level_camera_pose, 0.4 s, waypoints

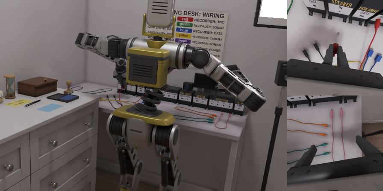R 506 463 1738, 10 88 46, 98 0 -21, 110. L -95 518 2094, 18 91 37, 90 0 -44, 12. Base. Camera 1346, 2 26 96, 100 -8 0
R627616684510588546598500479110 L476629774518591537590500456012 B500500500

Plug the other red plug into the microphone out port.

R627616684510588546598500478110 L465634790517591537590500457000 B499500500
